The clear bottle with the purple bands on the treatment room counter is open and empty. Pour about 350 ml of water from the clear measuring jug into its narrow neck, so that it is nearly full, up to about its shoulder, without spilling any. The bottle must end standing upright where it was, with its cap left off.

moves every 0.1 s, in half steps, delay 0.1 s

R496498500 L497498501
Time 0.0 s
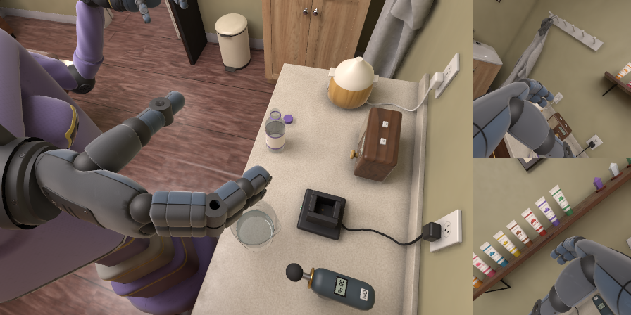C561 R490544277575523562562506422083t517489604i526592607m507592607e416536200 L446594405563521425425492434083t517511604i526408607m507408607e356643410

hold
R498496496
R499496490500502500500
R502496482499504502500
R500498477498504503500
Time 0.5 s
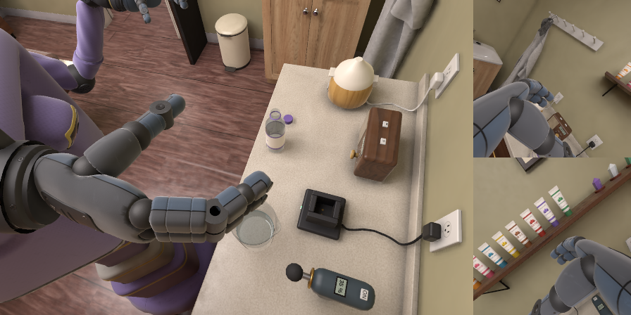C561 R490544275576524561561506421083t517489604i526592607m507592607e416537199 L446594406563521425425492434083t517511604i526408607m507408607e356643410

R502498471498504503500
R502500466496506502500
R503502464497506505500
R502504462496506507500
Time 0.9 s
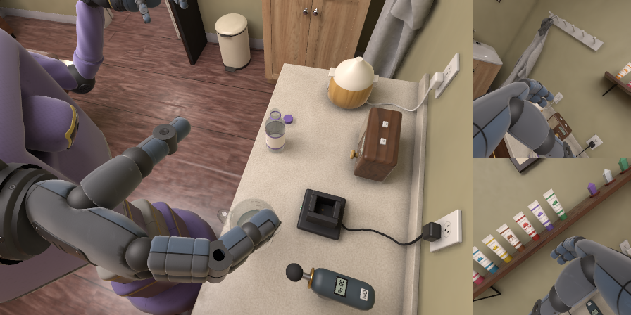C561 R491545268577527557558507419083t517489604i526592607m507592607e415542195 L446594405563521425425492434083t517511604i526408607m507408607e356643410

R503508457495506509500
R504512460496504510500
R504516463497502512500e507550481
R505522465496500514500
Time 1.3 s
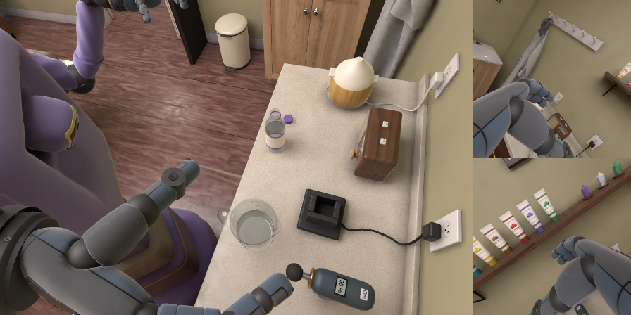C561 R493548259576535554555509417083t517489604i526592607m507592607e415552191 L446594405563521425425492434083t517511604i526408607m507408607e356643410

R506528471495496516500
R506534478494494517500e519554493
R508546486496492521500e525558497
R514558497499492525500e531560500
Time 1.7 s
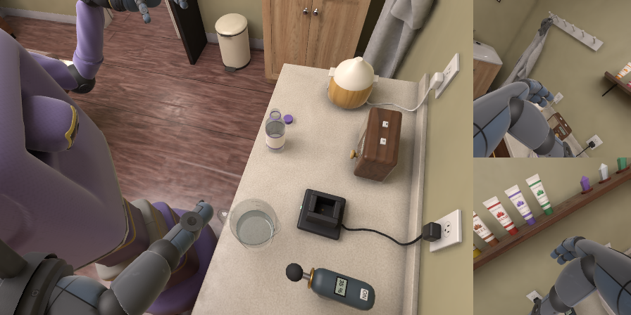C561 R495557254568547556557514419083t517489604i526592607m507592607e419564189 L446594405563521425425492434083t517511604i526408607m507408607e356643410

R517566506500490526500e537556509
R520576517502492527500
R519580526502494527500e544552520
R518588532503496530500e542542523 Le500500500
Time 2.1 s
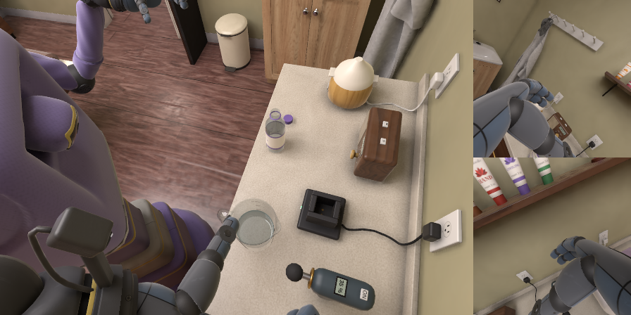C561 R500574257554559561558527423083t517489604i526592607m507592607e427576192 L447594405563521425425492434083t517511604i526408607m507408607e355643410

R515588537501496529500e541536525
R512592545501496529500e548540537 L496498500
R510590548499498528500e545534537
R503588549495498527500e542526538
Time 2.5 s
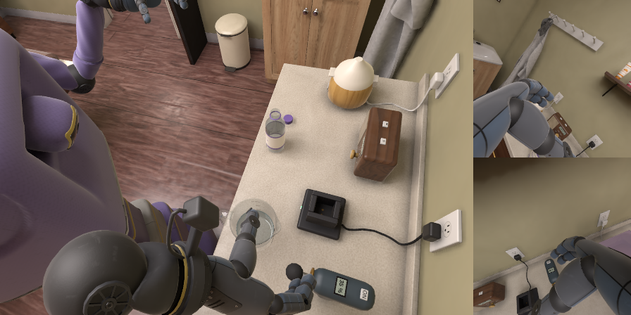C561 R503595266538568562552540424083t517489604i526592607m507592607e436584198 L447594405563521425425492434083t517511604i526408607m507408607e356643410

R496582552491496525500e543522541
R492578551489496521500e540522541
R489576552487496520500e539516543
R488572547486498519500e536510541
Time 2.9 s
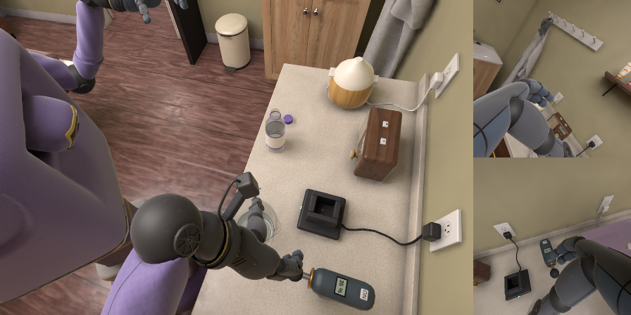C561 R502614277523579557547543423083t517489604i526592607m507592607e445588207 L446594405563521425425492434083t517511604i526408607m507408607e356643410

R485568540485498517500e534508544
R484564534483498513500e530506542
R485560528481500512500e529502541
R484560523482502510500e525504539
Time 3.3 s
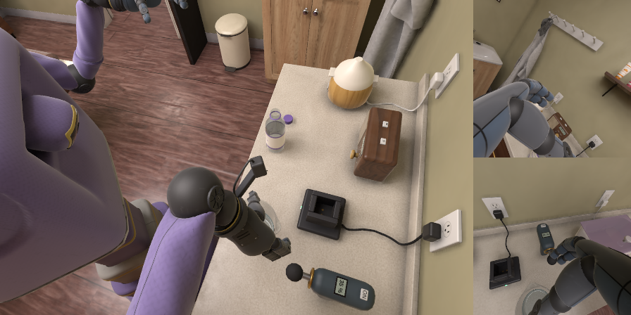C561 R499629285513587547543537418083t517489604i526592607m507592607e452589216 L446594405563521425425492434083t517511604i526408607m507408607e356643410

R484556514481504507500e521500534
R486552508480504506500e522496537
R489546503481506505500e518498532
R489542498483506501500e514502530
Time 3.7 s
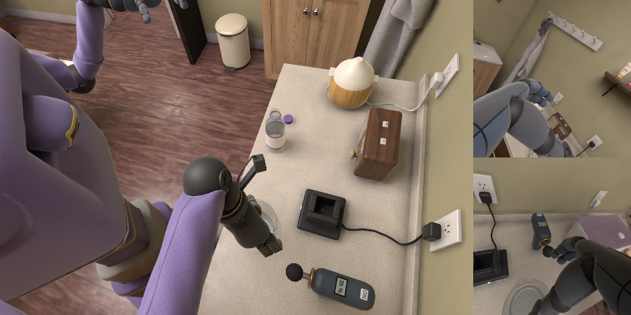C561 R496641287510594533538527412083t517489604i526592607m507592607e456588224 L446594405563521425425492434083t517511604i526408607m507408607e356643410

R490538494484506499500e512500526
R491534492484506499500e512498526
R494528491485506498500e511496523
R494524491487504499500e509498520
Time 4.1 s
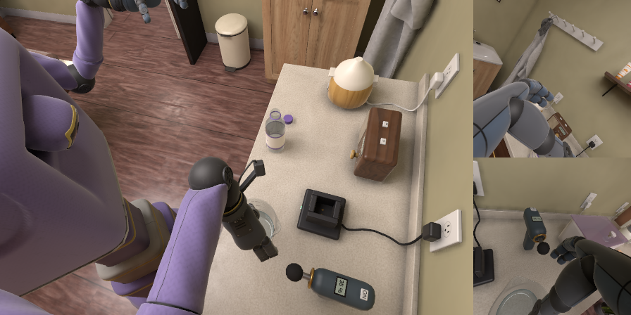C561 R495650285512597521534516407083t517489604i526592607m507592607e458588229 L446594405563521425425492434083t517511604i526408607m507408607e356643410

R496518491489504498500e507500516
R496514491490502496500e507496516
R495510492492502498500
R496504495496502500500
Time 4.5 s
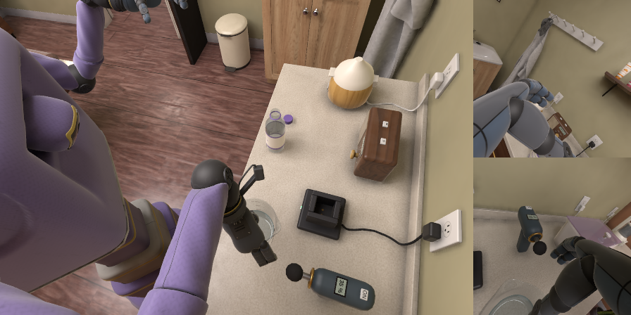C561 R495653283514598514533508406083t517489604i526592607m507592607e459587231 L446594405563521425425492434083t517511604i526408607m507408607e356644410

R497504498
R498500499498500499500
R498498499
hold
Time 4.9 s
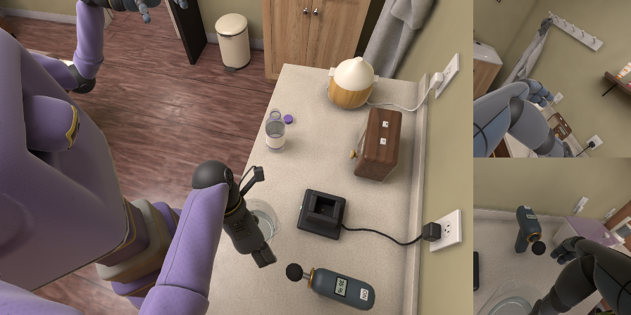C561 R495654282514598512532507406083t517489604i526592607m507592607e460588232 L446594405563521425425492434083t517511604i526408607m507408607e356644410

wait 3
R496496500
R494494499
hold
hold
Rt500501500i500499500m500499500
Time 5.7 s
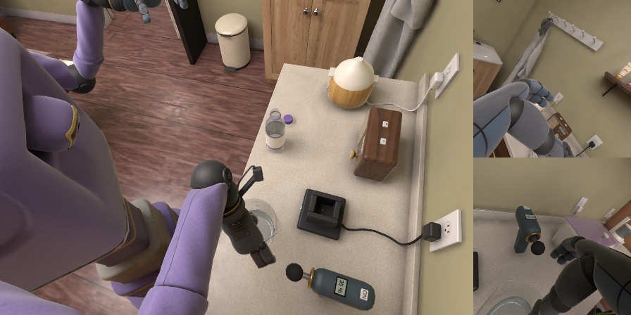C561 R494654282514598512532507406083t517489604i526592607m507592607e459588232 L446594405563521425425492434083t517511604i526408607m507408607e356644410

R498504499t500504501i500495500m500495500
R497508501
R497512501t500509501i500495500m500495500
R499516502i500495500m500495500
R500520500i500495500m500495500
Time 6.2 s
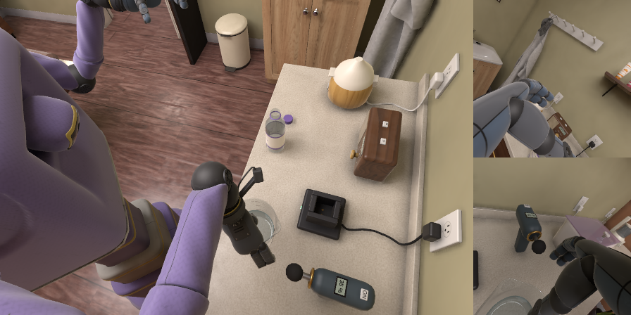C561 R494656282514598512532507406076t517496606i526587607m507587607e460589232 L446594405563521425425492434083t517511604i526408607m507408607e356644410

R498522499t500505500i500495500m500495500
R497524501t500505500i500495500m500495500
R497526501t500505500i500495500m500495500
R497528501t500505500i500495500m500495500
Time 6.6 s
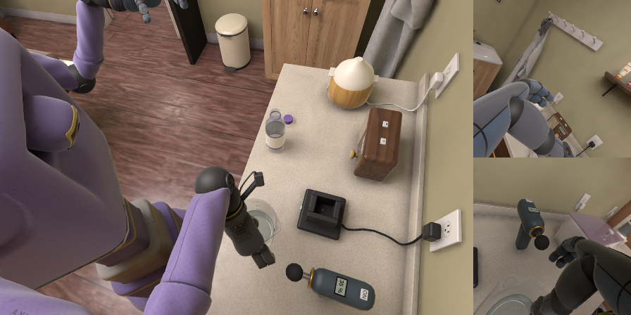C561 R494662283514598512532507406063t517502606i526581607m507581607e460592234 L446594405563521425425492434083t517511604i526408607m507408607e356644410

R497528501t500505500i500495500m500495500
R500526500t500505500i500495500m500495500
R498524499t500504500i500495500m500495500
R497520501t500504500i500495500m500495500
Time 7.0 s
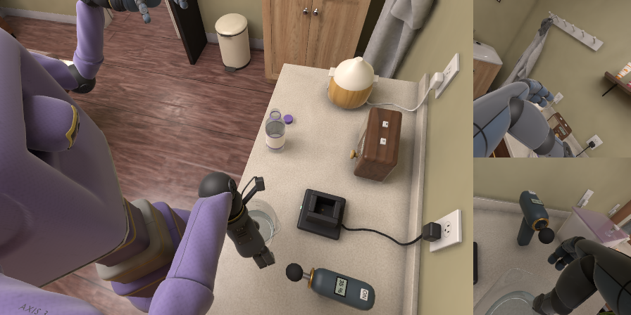C561 R494669283514598512532507406052t517508606i526575607m507575607e459595235 L446594405563521425425492434083t517511604i526408607m507408607e356644410

R497518501t500504500i500495500m500495500
R497516501t500504500i500495500m500495500
R498512499t500504500i500495500m500495500
R498508499t500504500i500495500m500495500
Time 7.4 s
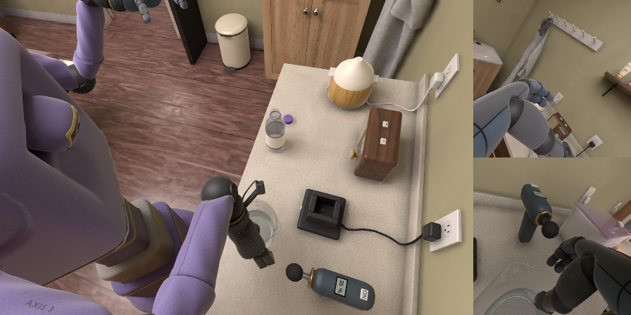C561 R494673283514598512532507406042t517512606i526569607m507569607e459597236 L446594405563521425425492434083t517511604i526408607m507408607e356644410

R497506501t500499500i500495500m500495500
Ri500495500m500495500
R498500499i500495500m500495500
R498498499i500495500m500495500
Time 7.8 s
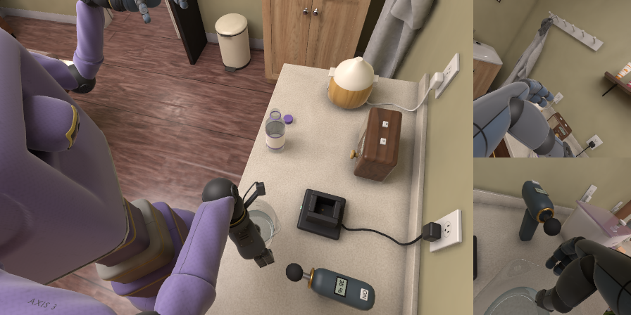C561 R494674283514598512532507406036t517512606i526563607m507563607e459597237 L446594405563521425425492434083t517511604i526408607m507408607e356644410

Ri500495500m500495500
Ri500495500m500495500
Ri500495500m500495500
Ri500495500m500495500
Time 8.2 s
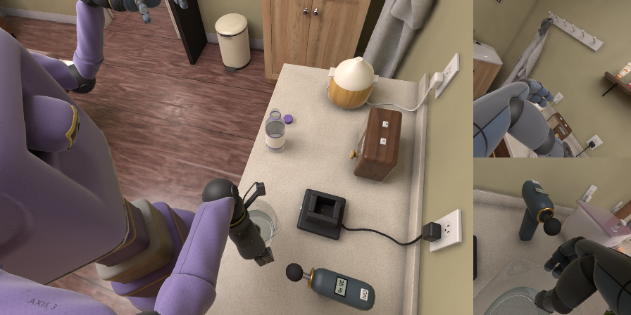C561 R494675283514598512532507406030t517512606i526557607m507557607e459598237 L446594405563521425425492434083t517511604i526408607m507408607e356644410

Ri500495500m500495500
Ri500495500m500495500
Ri500495500m500495500
Ri500495500m500495500
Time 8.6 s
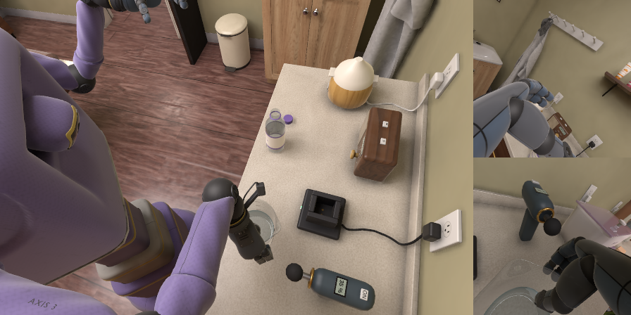C561 R495675283514598512532507406024t517512606i526551607m507551607e459597237 L446594405563521425425492434083t517511604i526408607m507408607e356644410

Ri500495500m500495500
Rt500504500i500499500m500499500
Rt500512499i500496498m500498499
Rt501521496i500491494m500495497
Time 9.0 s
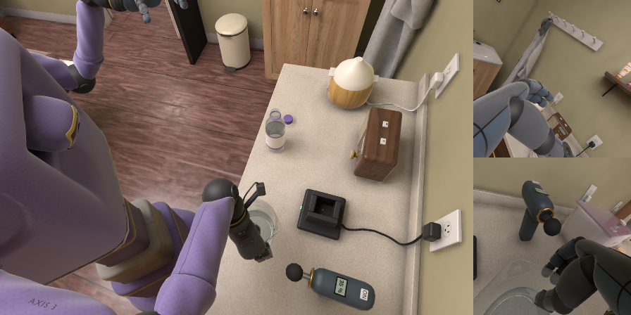C561 R495675283514598512532507406019t517513606i526547607m507547607e459597237 L446594405563521425425492434083t517511604i526408607m507408607e356644410

Rt502527493i500485491m500492496
Rt502522493i500485491m500493496
Rt502518493i500485492m500492497
Rt502517494i500484492
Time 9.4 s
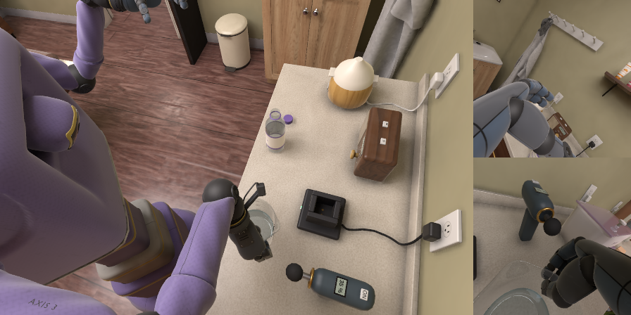C561 R495675283514598512532507406000t518529603i526543604m507543604e459598237 L446594405563521425425492434083t517511604i526408607m507408607e356644410

R499496502500496500500m500491497
R501496506500490500500t502519493i500483491m500491497
R503496507500484500500t502520492m500491496
R504496505500480500500m500491496
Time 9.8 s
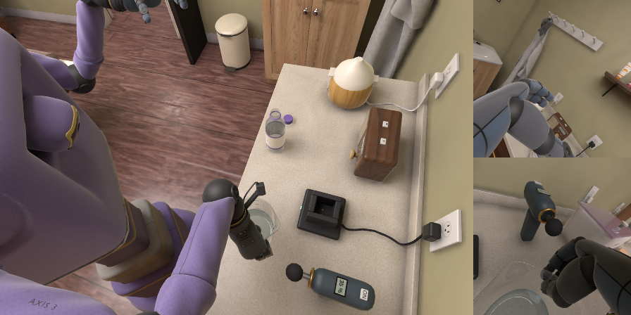C561 R495675283514598512537507407000t517528604i526541605m507541605e459597237 L446594405563521425425492434083t517511604i526408607m507408607e356644410

R506496506500476500500
R506496509501472498500
R509496512501468498500
R509496512500466500500
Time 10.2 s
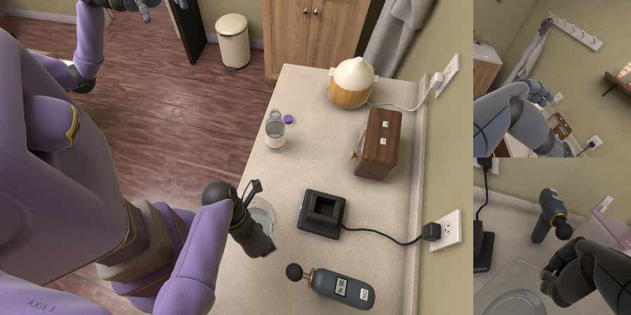C561 R497675285511598515554507416000t518528604i526541606m507541606e459596235 L446594405563521425425492434083t517511604i526408607m507408607e356644410

R509496515500464500500
R509496515501462498500
R508496517501462498500e500488493
R507496519500462500500e500486496
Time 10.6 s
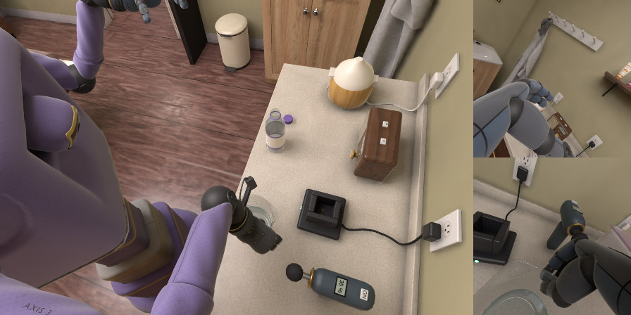C561 R499675289507598517575506434000t518528604i526541606m507540606e459594233 L446594405563521425425492434083t517511604i526408607m507408607e356643410

R506496520500462500500e500490496
R505496519502460501500e500492493
R504494521502460501500
R502494520501462498500
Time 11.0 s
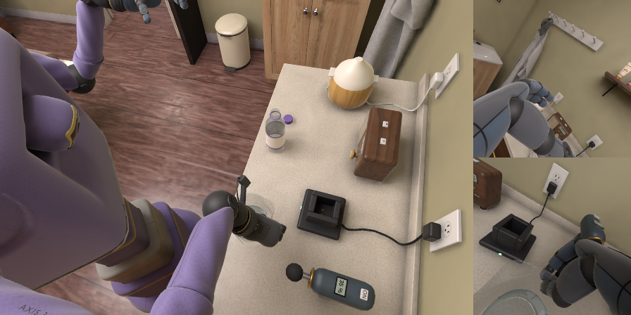C561 R501675293500598518591507459000t518528604i526540606m507540606e459592232 L446594405563521425425492434083t517511604i526408607m507408607e356644410

R501494522501464498500
R500496523501462498500
R500496523500462500500
R498494522500462500500
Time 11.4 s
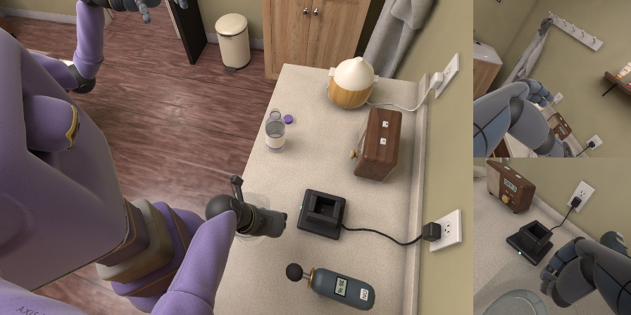C561 R502675298496598518599507486000t518528604i526540606m507540606e459591232 L446594405563521425425492434083t517511604i526408607m507408607e356643410

R495494523503462499500
R494494522503462499500
R494494522500462500500
R494496522500464500500
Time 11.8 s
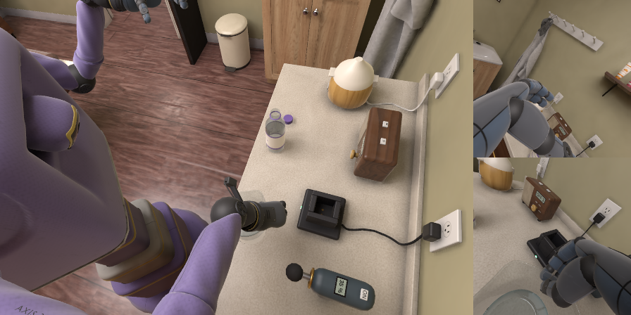C561 R501675303491598516599507515000t518528604i526540606m507540606e459590232 L446594405563521425425492434083t517511604i526408607m507408607e356643410

R493494519501468498500e508486517
R492494516500470500500e506486513
R491494515500474500500e507488516
R493496512500480500500
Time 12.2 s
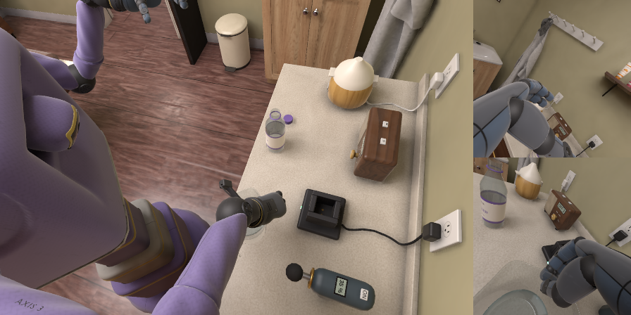C561 R500675307487598513592507538000t518528604i526540606m507540606e461587235 L446594405563521425425492434083t517511604i526408607m507408607e356643410

R495496509500484500500
R494496506502486501500
R495494504
hold
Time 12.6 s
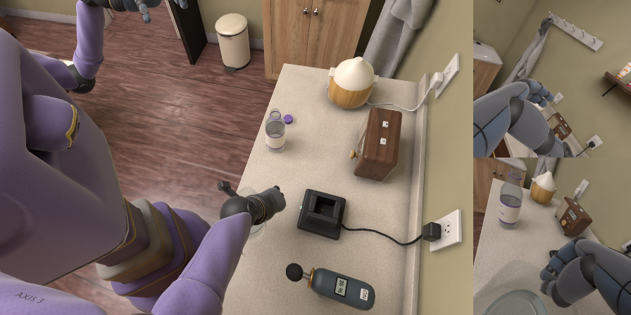C561 R499675309485598512587507548000t518528604i526540606m507540606e461586237 L446594405563521425425492434083t517511604i526408607m507408607e356643410

hold
hold
hold
hold
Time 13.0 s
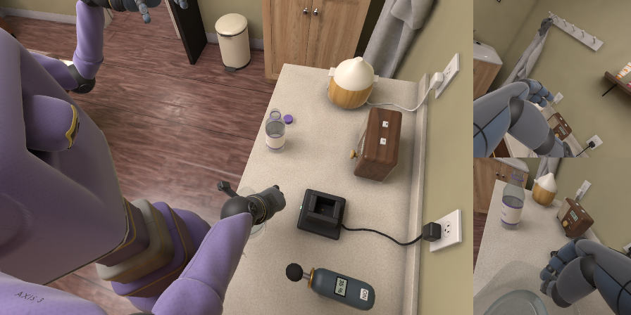C561 R499675309485598512587507548000t518528604i526540606m507540606e461586237 L446594405563521425425492434083t517511604i526408607m507408607e356643410

hold
R496494500
hold
R497494501
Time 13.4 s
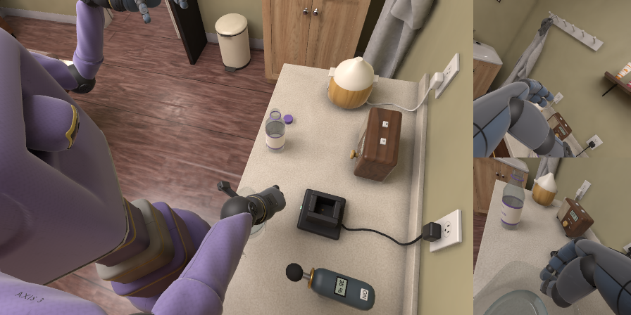C561 R499675309485598512587507548000t517528604i526540606m507540606e461586236 L446594405563521425425492434083t517511604i526408607m507408607e356643410

hold
Rt501511497i500492496m500496498
Rt501500500i500501500m500501500
Rt500498500i500502500m500502500
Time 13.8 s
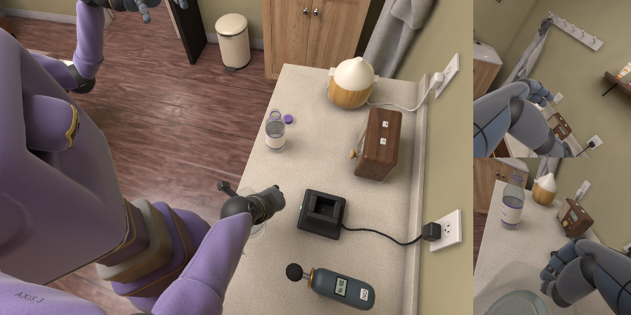C561 R499674310485598512587507548000t517527604i526541606m507541606e461586236 L446594405563521425425492434083t517511604i526408607m507408607e356643410

Rt500496500i500504500m500504500
Rt500490500i500516500m500519502
Rt499480501i500524500m500520501
Rt499486501i500519500m500516500
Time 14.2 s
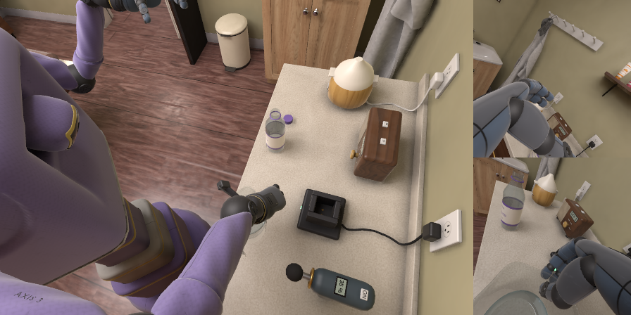C561 R499674310485598512587507548015t518521605i526551607m507551607e461586236 L446594405563521425425492434083t517511604i526408607m507408607e356643410

Rt499494500i500513499m500512499
Rt500501500
Ri500504500m500504500
hold
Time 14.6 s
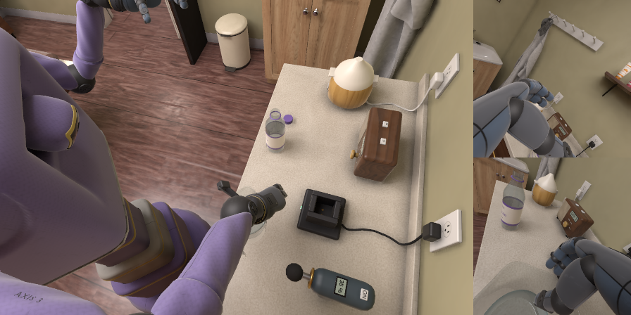C561 R499674310485598512587507548040t517511605i526567606m507567606e461586236 L446594405563521425425492434083t517511604i526408607m507408607e356643410

hold
hold
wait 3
R498494499
R498484499
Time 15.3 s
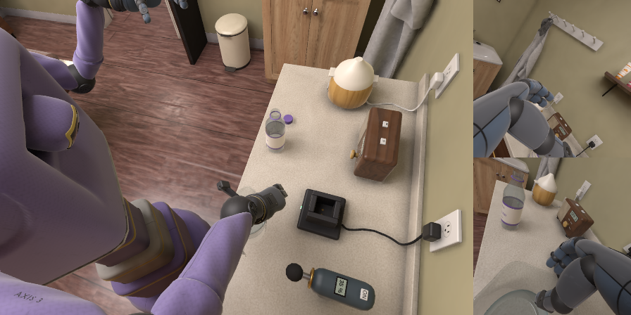C561 R499674310485598512587507548041t517512606i526568607m507568607e461586236 L446594405563521425425492434083t517511604i526408607m507408607e356643410

R497476498
R496470500
R497468501
R497464501
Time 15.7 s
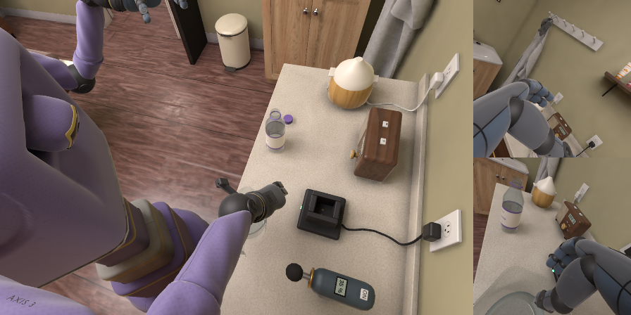C561 R499668310485598512587507548041t517512606i526568607m507568607e461582235 L446594405563521425425492434083t517511604i526408607m507408607e356643410

R498464499e498490492
R497468498e495496485
R497476498e499496494
R497480501e499494497
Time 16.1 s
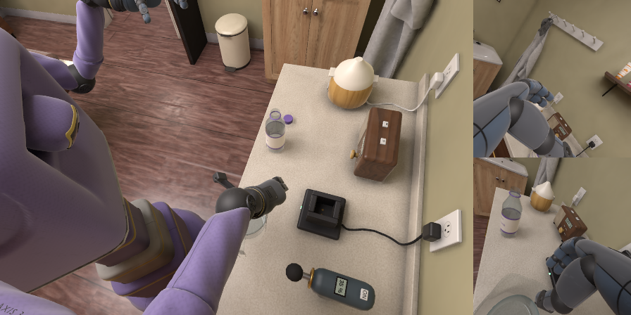C561 R499662309485598512587507548041t517512606i526568607m507568607e460580232 L446594405563521425425492434083t517511604i526408607m507408607e356644410

R497484501
hold
hold
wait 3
R497500501
